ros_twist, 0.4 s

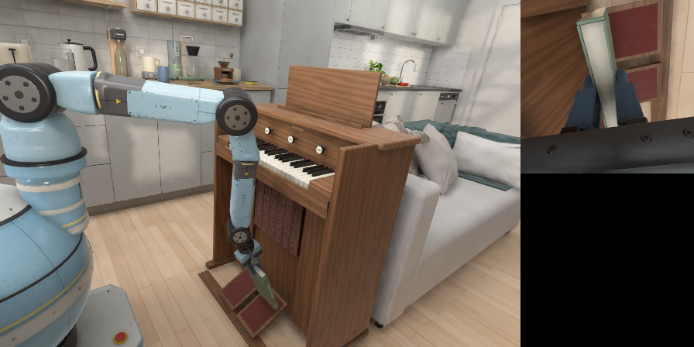R 768 -150 327, 39 0 -92, -92 0 -39, 21. Camera 178 -933 1106, 56 75 -35, 82 -57 7

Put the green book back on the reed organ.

twist: {linear: {x: -0.060, y: 0.004, z: 0.151}, angular: {x: 0.00, y: 0.02, z: 0.00}}
gripper: {position: 0.000}
